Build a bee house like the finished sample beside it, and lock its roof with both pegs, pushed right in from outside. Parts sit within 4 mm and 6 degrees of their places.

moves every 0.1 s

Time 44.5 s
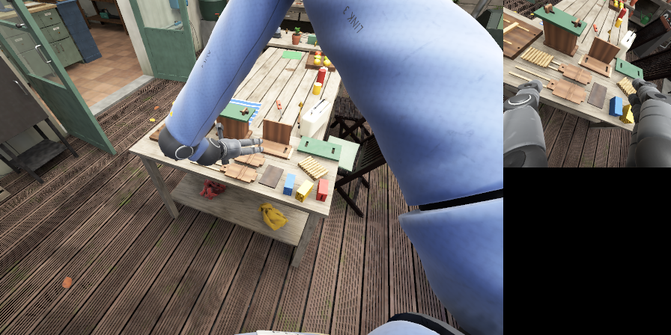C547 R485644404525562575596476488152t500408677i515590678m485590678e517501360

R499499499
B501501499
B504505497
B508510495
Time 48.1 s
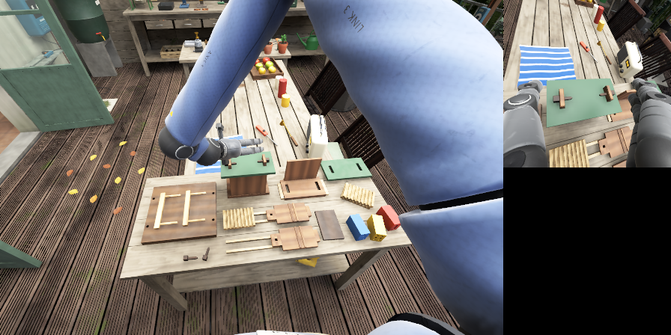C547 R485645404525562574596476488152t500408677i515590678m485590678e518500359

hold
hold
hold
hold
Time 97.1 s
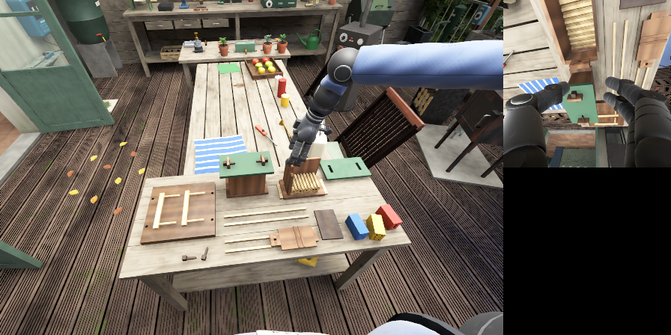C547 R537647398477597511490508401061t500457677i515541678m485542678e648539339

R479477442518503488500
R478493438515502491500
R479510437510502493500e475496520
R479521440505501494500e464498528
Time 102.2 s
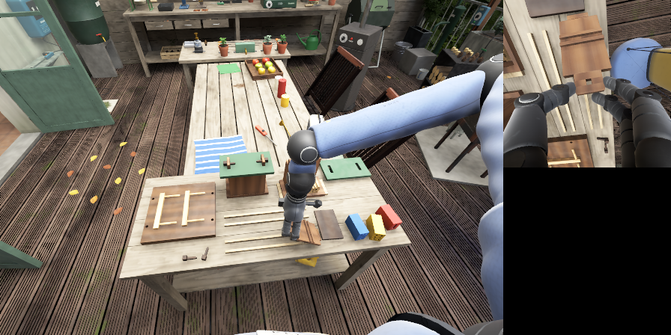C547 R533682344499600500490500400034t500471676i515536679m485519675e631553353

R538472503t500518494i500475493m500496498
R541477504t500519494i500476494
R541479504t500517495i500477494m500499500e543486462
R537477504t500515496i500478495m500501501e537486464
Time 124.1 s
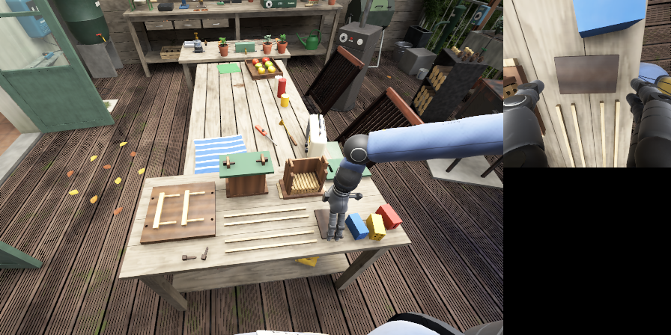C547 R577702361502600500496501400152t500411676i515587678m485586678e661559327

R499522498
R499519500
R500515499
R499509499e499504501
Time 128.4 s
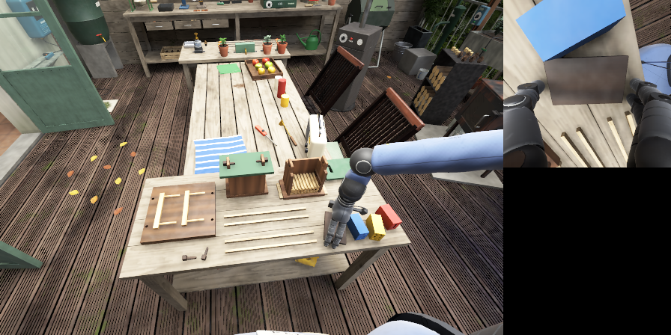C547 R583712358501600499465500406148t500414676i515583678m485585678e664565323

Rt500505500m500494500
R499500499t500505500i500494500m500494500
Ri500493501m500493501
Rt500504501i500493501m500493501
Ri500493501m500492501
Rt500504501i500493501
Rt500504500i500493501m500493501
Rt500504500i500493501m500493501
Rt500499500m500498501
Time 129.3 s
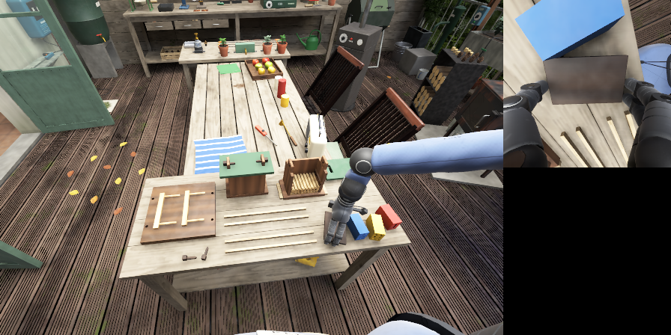C547 R583712358501600499465499406135t500419676i515575677m485578677e664565323

Ri500493501
hold
Ri500493501
Rt500509501i500495501m500494501
Rt500516503i500490502m500489502
Rt500521503i500485502m500484502
Rm500484503
Ri500483502m500483502
R500501499501500499500
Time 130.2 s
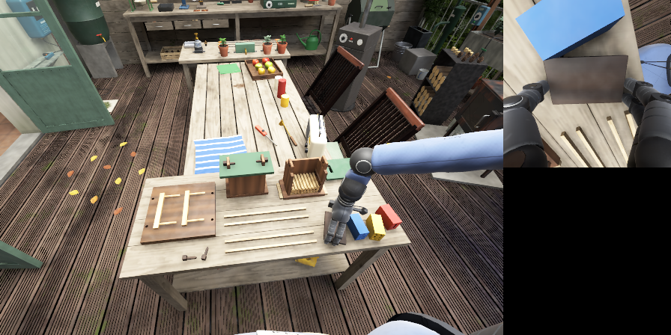C547 R583712358501600499465499406131t500421677i515574678m485577678e664565323

hold
hold
R498494500
R496486500
R493474501
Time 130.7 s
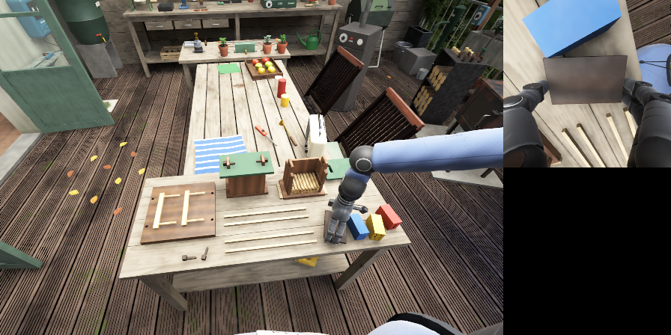C547 R582709358502600499465500406131t500421677i515573678m485576678e664564323

R490466501501498499500e501484501
R487465503504488499500
R485470505507477499500
R486482506510466498500
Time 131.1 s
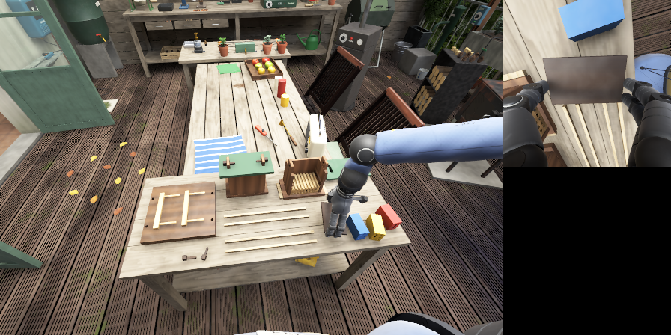C547 R577696360502600507487507401131t500421677i515573678m485576678e665558323

R487494507512460496500e502501496
R487500507512457494500e502503498
R487500507511456493500e502502497
R487500507510456491500e502503498
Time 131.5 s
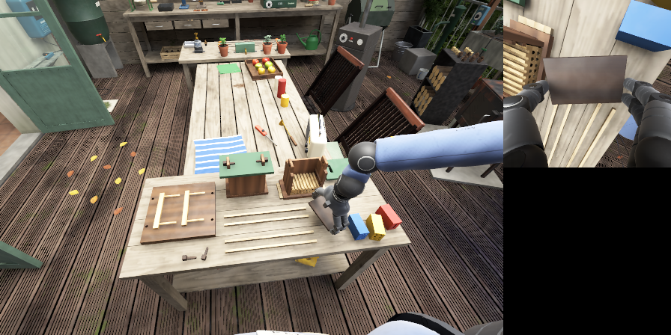C547 R572696364500597524549521415131t500421677i515573678m485576678e665558323

R487499507510457490500e502504497
R487500506509458490500e502503496
R488500506509460489500e502503496
R489499507510461488500e504504494
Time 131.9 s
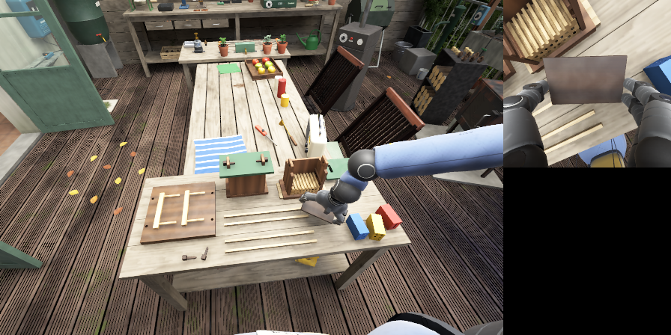C547 R567696368497593536590518461131t500421677i515573678m485576678e664559323

R489500506510463488500e505506492
R489501508509466489500
R490503515508474491500e504513492
R492505521506482494500e504515493
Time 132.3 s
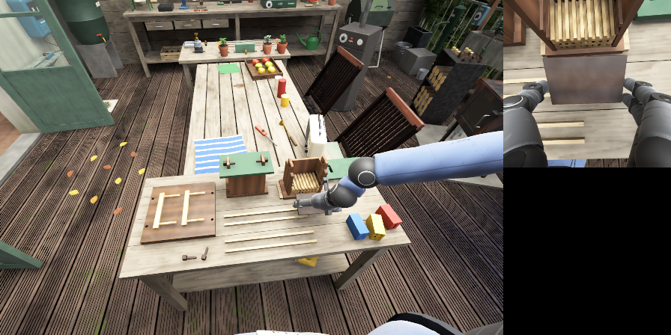C547 R563698373493589544600505505131t500421677i515573678m485576678e665562323

R494506521503491497500e500513498
R496504517
R498502509
hold
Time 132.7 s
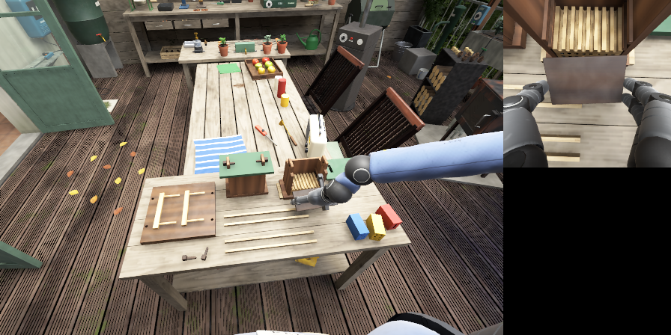C547 R562700379493589545599503510131t500421677i515573678m485576678e663565323

R499498499
hold
R499498499
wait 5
R499497499
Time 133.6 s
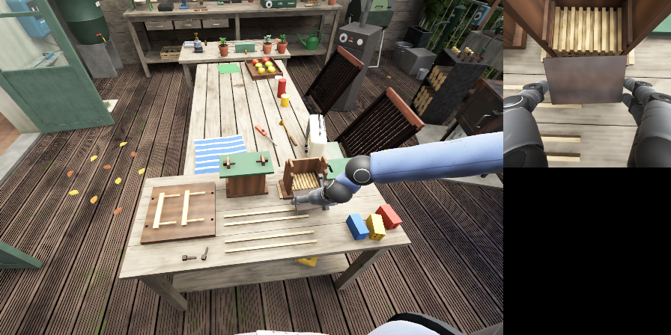C547 R562700379492589545599504510131t500421677i515573678m485576678e664565323

hold
hold
hold
R499498503501500500500
R499498507
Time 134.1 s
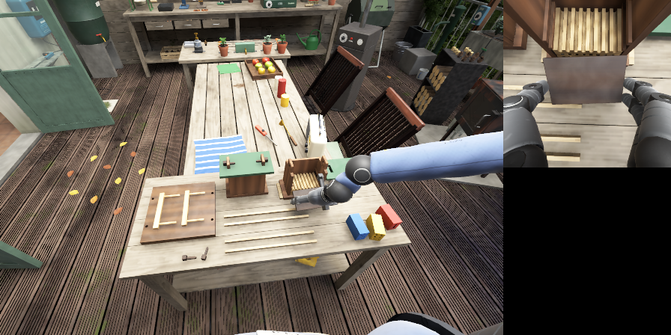C547 R562699380492589546599504510131t500421677i515573678m485576678e664565323

R499498509501500500500
R499498508501500500500
R501498505
R502498501
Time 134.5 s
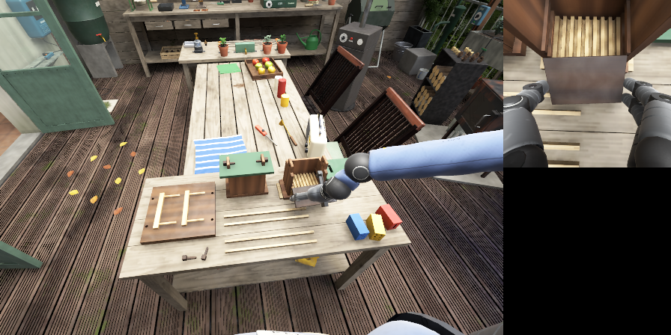C547 R562699383492588547599504510131t500421677i515573678m485576678e663565324

R500498501501503500500
R496499502501506500500
R495500501499505500500
R497500500497502499500
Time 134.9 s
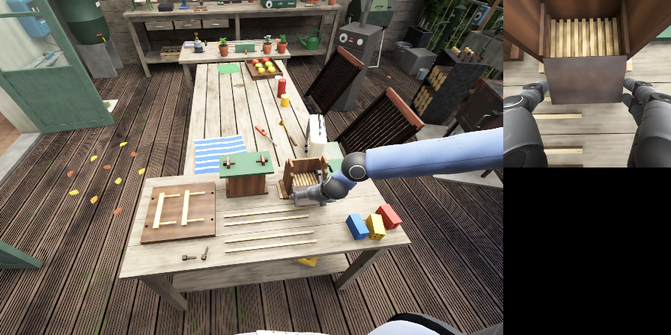C547 R562700384495588547600504504131t500421677i515573678m485576678e661565326

R499497500494500499500
R499494500491500499500
R499493501490500499500
R498493501491500498500e488488514
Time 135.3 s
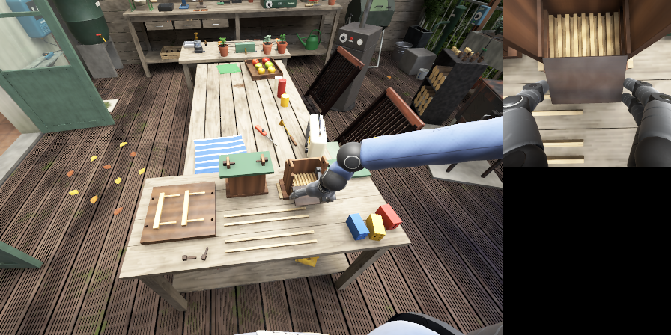C547 R562698384495593537600503504131t500421677i515573678m485576678e658562330

R498493502491500498500
R498492503490500498500
R499493502490500498500
R499494502491500498500
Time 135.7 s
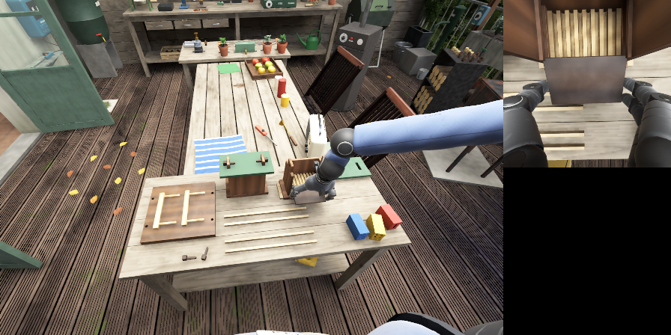C547 R562696385497597525600502504131t500421677i515573678m485576678e653558335

R499496500494500499500
R499497500
hold
hold
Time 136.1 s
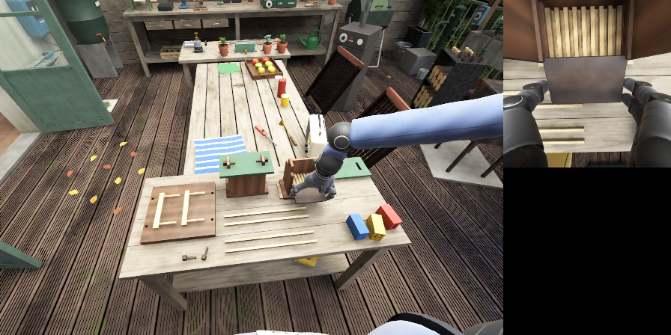C547 R562696385498598520600501504131t500421677i515573678m485576678e652557337

hold
R499496501495501499500
R499493503489501499500
R498491505487500498500
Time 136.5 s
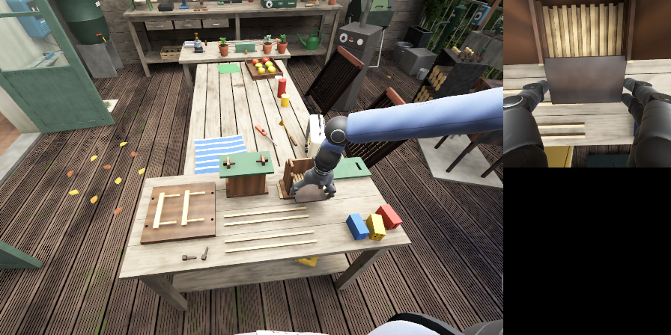C547 R562694386499599510600501503131t500421677i515573678m485576678e649556339

R497492506488500498500
R497494510492500499500
R498496513496500499500
R498497509
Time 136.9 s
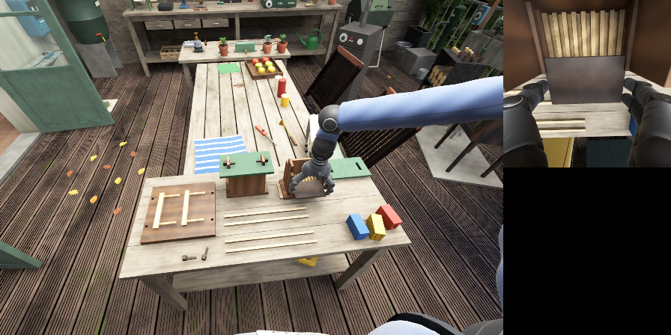C547 R561693390500600500600500503131t500421677i515573678m485576678e644554344

R498498503
hold
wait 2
Rt500509502i500492501m500492502
Rt500499500i500500501m500500501
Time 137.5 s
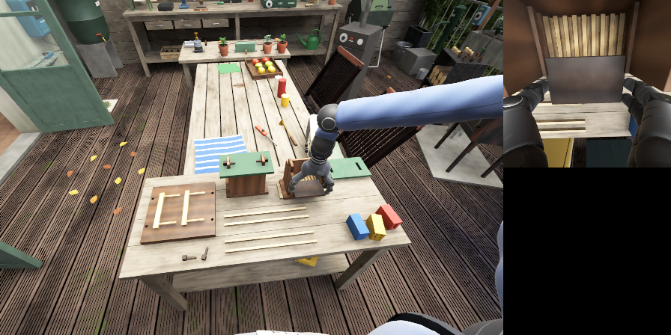C547 R561693391501600500600499503131t500421677i515573678m485576678e643554345

Rt500498500i500502500m500502500
Rt500498500i500503500m500503500
Rt500496500i500504500m500504500
Rt500493500i500510500m500508500
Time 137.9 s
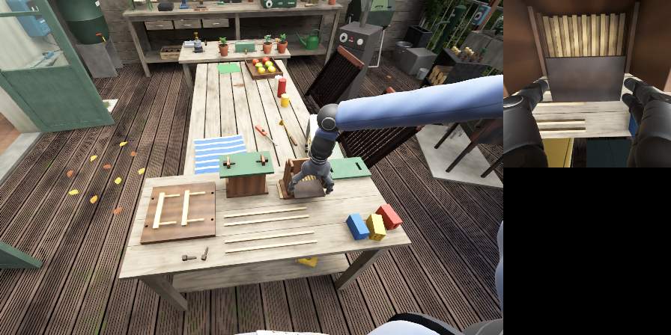C547 R561693391501600500600499503137t500417677i515576678m485579678e643554345

Ri500511500m500508500
Rt500497500
Ri500503500m500502500
hold
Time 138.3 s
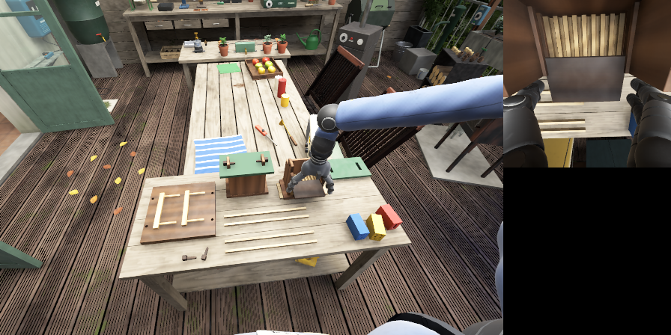C547 R561693391501600500600499503152t500412677i515587678m485587678e643554345

R500498492
R502499480e508499494
R503500471503499501500
R503500467509497501500
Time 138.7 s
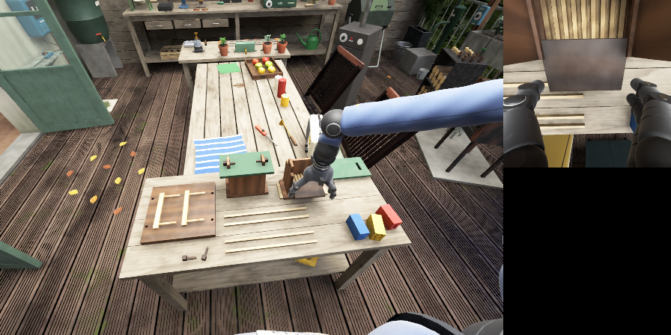C547 R562693383500600503600500504152t500412677i515587678m485587678e646553342

R505502468515495501500
R510503474519493502500
R520503484517495502500
R531502496513498501500
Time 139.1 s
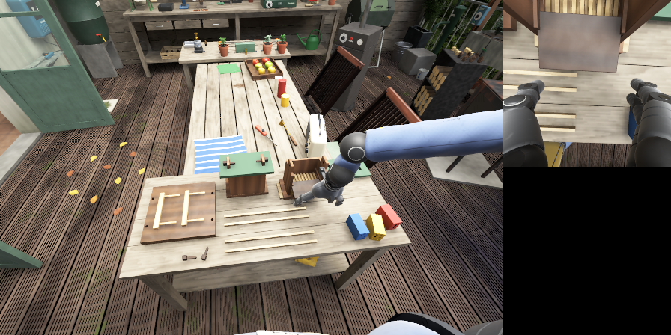C547 R568694375497596527599500511152t500412677i515587678m485587678e660558328

R538501506510499501500e537504453
R540501508508499501500e535501453
R531500511507500501500
R516499514
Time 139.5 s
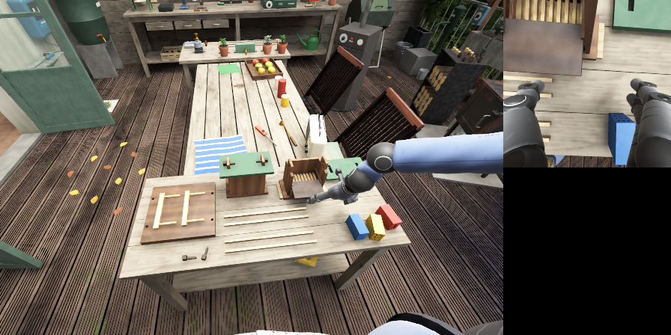C547 R582696380496593537599500512152t500412677i515587678m485587678e672559312

R504498520
R498498525
R496498526
R496497526
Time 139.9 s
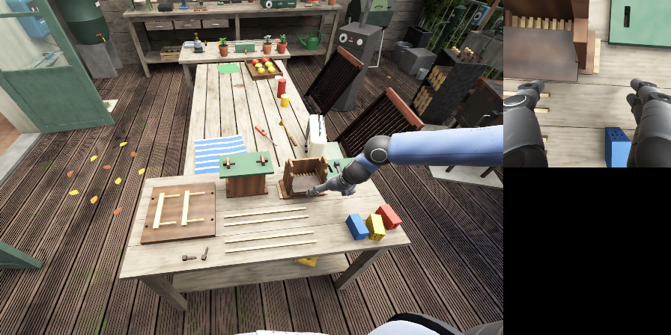C547 R582696390496593537599500512152t500412677i515587678m485587678e670559315

R497496523501500500500
R496496519
R497497511e496498507
R498498504
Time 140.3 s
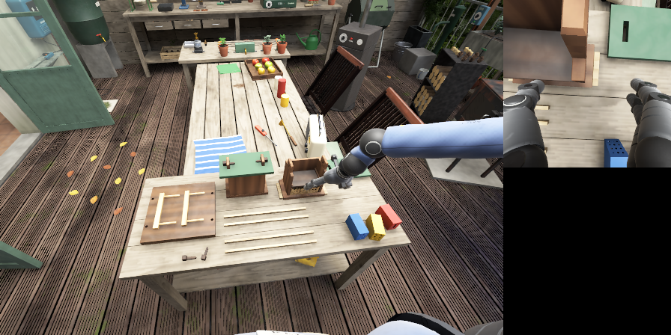C547 R581695397495593537599500512152t500412677i515587678m485587678e667558319

hold
hold
R499498500
R499498502
hold
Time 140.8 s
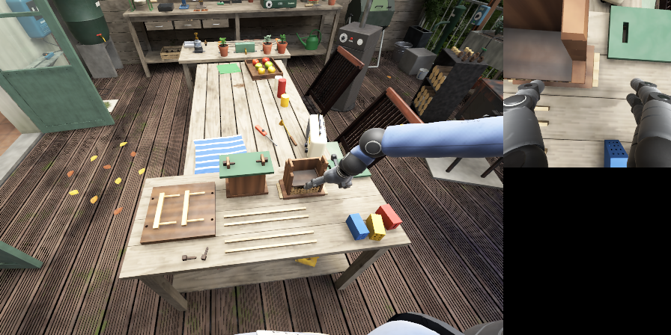C547 R581695398495593537599500512152t500412677i515587678m485587678e667558320

hold
Rt500501500
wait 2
R501495487500501500500t500509500i500491500m500491500
R504488475500503500500t500512500i500488500m500487500
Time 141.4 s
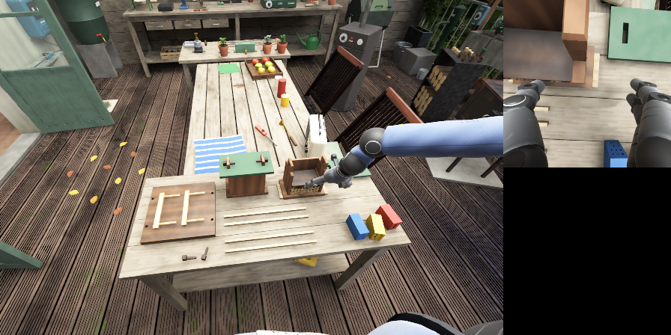C547 R581694396496593537599500512148t500414677i515585678m485585678e668558318

R510476467500509502500t500511500i500488500m500488500
R515466467500517503500t500508500i500489500m500488500
R524469467499529506500t500505500i500489500m500489500e520489470
R530478468499539508500t500505500i500495500m500495500
